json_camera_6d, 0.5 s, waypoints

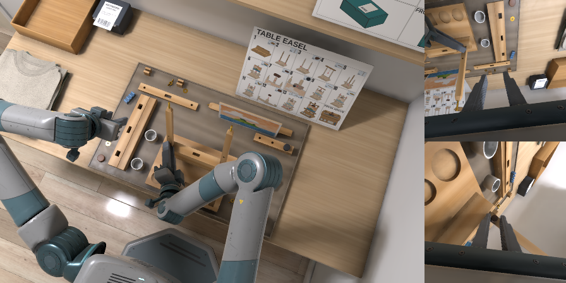R -153 22 1385, -11 -74 66, -39 -58 -71, 22. L -286 -69 1185, 17 -17 97, -93 -35 10, 38. Camera 1455, 0 -28 -96
{"right": {"position": [-0.153, 0.022, 1.385], "rotation": [-0.912, 0.339, 0.229, -0.395, -0.582, -0.711], "gripper": 0.022}, "left": {"position": [-0.286, -0.069, 1.185], "rotation": [-0.324, 0.921, 0.217, -0.930, -0.352, 0.103], "gripper": 0.038}}

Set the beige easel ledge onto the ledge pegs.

{"right": {"position": [-0.133, 0.044, 1.366], "rotation": [-0.909, 0.360, 0.209, -0.403, -0.636, -0.659], "gripper": 0.022}, "left": {"position": [-0.293, -0.059, 1.242], "rotation": [-0.345, 0.934, 0.087, -0.930, -0.353, 0.101], "gripper": 0.078}}
